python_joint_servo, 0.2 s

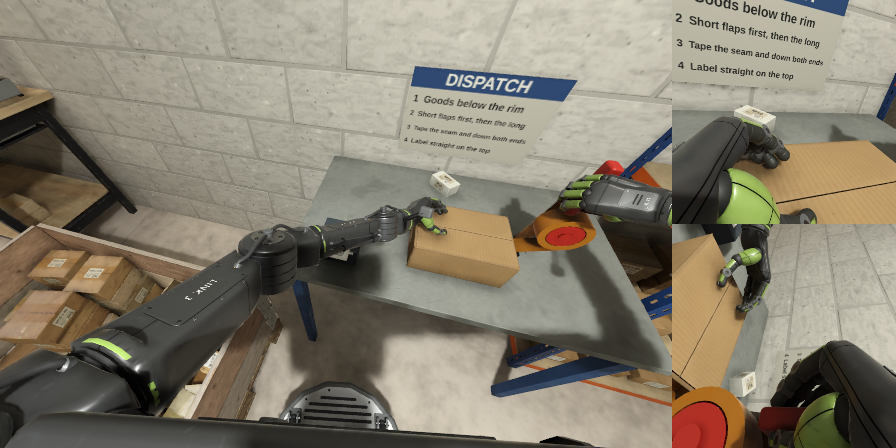R joints 23 86 -28 82 138 -43 -112, 512 -509 1034, 66 -11 -75, 35 92 17, 16, tips 8 26 124, 21 55 123, 5 58 125, -12 62 122, -28 65 110. L joints 62 -13 -93 38 11 -2 114, 572 -276 899, -2 -80 -61, -95 19 -23, 54, tips 22 -16 124, 21 -85 125, 4 -85 125, -9 -98 120, -27 -104 102. Torso joints 469. Base. Head 3 50. Camera 98 -1 1433, 65 4 -76, 5 -100 0
right.servo_j([0.399, 1.495, -0.487, 1.431, 2.410, -0.757, -1.947])
right.gripper.move(0.016)
right.move_thumb(0.008, 0.026, 0.124)
right.move_index(0.021, 0.055, 0.123)
right.move_middle(0.005, 0.058, 0.125)
right.move_ring(-0.012, 0.062, 0.122)
right.move_little(-0.028, 0.065, 0.110)
left.servo_j([1.085, -0.233, -1.628, 0.663, 0.200, -0.042, 1.984])
left.gripper.move(0.054)
left.move_thumb(0.022, -0.016, 0.124)
left.move_index(0.021, -0.085, 0.125)
left.move_middle(0.004, -0.085, 0.125)
left.move_ring(-0.009, -0.098, 0.120)
left.move_little(-0.027, -0.104, 0.102)
torso.move(0.469)
base.move(0.000, 0.000, 0.000)
head.move(0.053, 0.868)

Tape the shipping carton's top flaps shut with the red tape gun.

right.servo_j([0.399, 1.481, -0.479, 1.418, 2.446, -0.772, -1.962])
right.gripper.move(0.001)
right.move_thumb(0.019, 0.072, 0.103)
right.move_index(0.020, 0.050, 0.121)
right.move_middle(0.005, 0.053, 0.122)
right.move_ring(-0.011, 0.054, 0.119)
right.move_little(-0.027, 0.058, 0.109)
left.servo_j([1.087, -0.245, -1.671, 0.635, 0.228, -0.021, 2.002])
left.gripper.move(0.061)
left.move_thumb(0.015, -0.009, 0.124)
left.move_middle(0.004, -0.086, 0.125)
left.move_ring(-0.013, -0.095, 0.122)
left.move_little(-0.028, -0.105, 0.102)
